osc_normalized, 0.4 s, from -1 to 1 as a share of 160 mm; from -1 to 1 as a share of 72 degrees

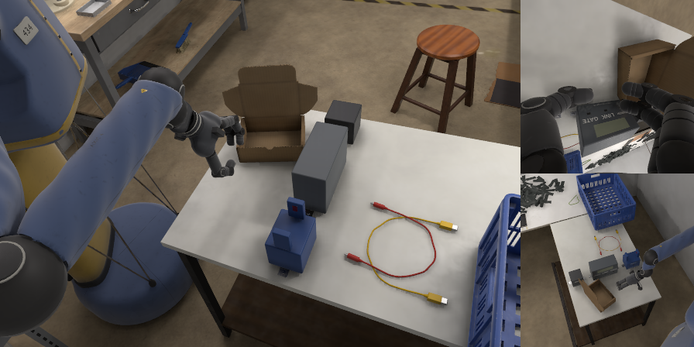R 581 -227 129, 41 25 -88, 30 87 39, 41, tips 0 -33 159, 15 31 160, -15 31 160. Base. Camera 661 -994 894, -2 66 -75, 99 -11 -12

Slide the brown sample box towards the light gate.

[0.042, -0.008, 0.021, -0.036, -0.011, 0.019, 0.46, 0.000, 0.000, 0.000, 0.000, 0.000, 0.000, 0.000, 0.000, 0.000, 0.000, 0.000, 0.000]
